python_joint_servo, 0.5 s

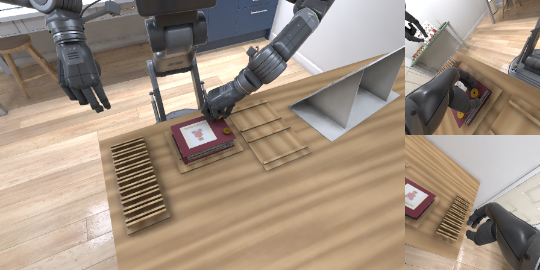R joints 95 75 -95 128 -121 67 -121, 422 -289 197, 0 0 -100, 100 1 0, 10, tips 15 34 124, 24 59 125, 7 59 125, -10 40 66, -22 39 60. L joints 74 27 -90 83 109 -60 -63, 432 18 61, -1 0 -100, 32 95 -1, 25, tips 14 -27 124, 24 -66 125, 6 -67 125, -10 -42 56, -22 -42 52. Torso joints 324. Base. Camera 863 -176 556, -59 19 -79, 31 95 0
right.servo_j([1.657, 1.312, -1.654, 2.242, -2.115, 1.174, -2.104])
right.gripper.move(0.010)
right.move_thumb(0.015, 0.034, 0.124)
right.move_index(0.024, 0.059, 0.125)
right.move_middle(0.007, 0.059, 0.125)
right.move_ring(-0.010, 0.040, 0.066)
right.move_little(-0.022, 0.039, 0.060)
left.servo_j([1.298, 0.471, -1.570, 1.454, 1.907, -1.050, -1.094])
left.gripper.move(0.025)
left.move_thumb(0.014, -0.027, 0.124)
left.move_index(0.024, -0.066, 0.125)
left.move_middle(0.006, -0.067, 0.125)
left.move_ring(-0.010, -0.042, 0.056)
left.move_little(-0.022, -0.042, 0.052)
torso.move(0.324)
base.move(0.000, 0.000, 0.000)

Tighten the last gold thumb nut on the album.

right.servo_j([1.658, 1.312, -1.653, 2.241, -2.114, 1.174, -2.105])
right.move_thumb(0.016, 0.034, 0.125)
right.move_middle(0.007, 0.060, 0.125)
right.move_little(-0.021, 0.039, 0.059)
left.servo_j([1.364, 0.606, -1.728, 1.804, 1.238, -0.684, 0.124])
left.gripper.move(0.027)
left.move_thumb(0.015, -0.026, 0.124)
left.move_index(0.024, -0.067, 0.125)
left.move_middle(0.006, -0.068, 0.126)
left.move_ring(-0.009, -0.039, 0.063)
left.move_little(-0.021, -0.038, 0.057)
